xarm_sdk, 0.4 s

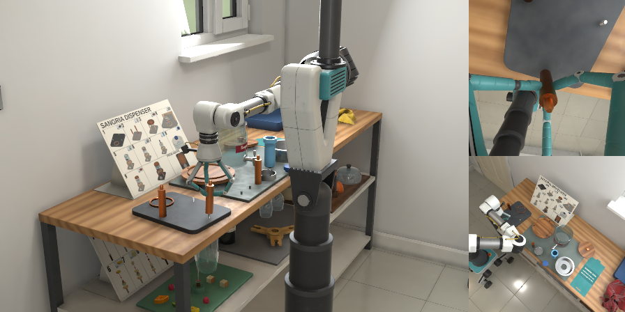R 396 -115 75, 0 0 -100, -35 -94 0, 19, tips 0 -15 165, 14 8 166, -14 8 166. Base. Camera -539 1436 846, 45 -83 -32, -88 -48 -1
arm.set_servo_cartesian([395.8, -115.4, 74.6, -179.9, 0.0, -20.4])
arm.set_gripper_position(91)
arm.move_thumb(0.0, -14.8, 165.1)
arm.move_index(13.8, 8.4, 166.1)
arm.move_middle(-14.2, 8.2, 166.1)
base.move(0.0, 0.0, 0.0)

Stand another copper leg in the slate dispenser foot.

arm.set_servo_cartesian([396.2, -114.1, 56.9, -179.8, -0.2, -20.4])
arm.set_gripper_position(19)
arm.move_thumb(0.0, -4.8, 160.1)
arm.move_index(-0.8, -0.6, 157.2)
arm.move_middle(1.2, -0.5, 156.7)
